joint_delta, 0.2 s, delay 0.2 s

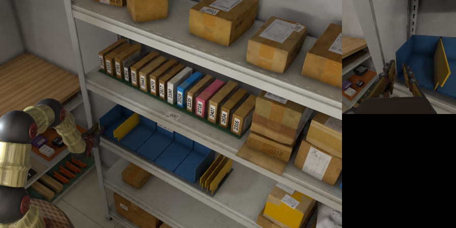R joints -27 46 62 54 1 -53 0, 738 357 78, 85 41 -34, 44 -90 0, 21. Torso joints 396. Base. Camera -233 -797 1483, 61 43 -67, 58 -81 0

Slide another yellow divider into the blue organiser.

R545412590562475434507492 T501 B500500500
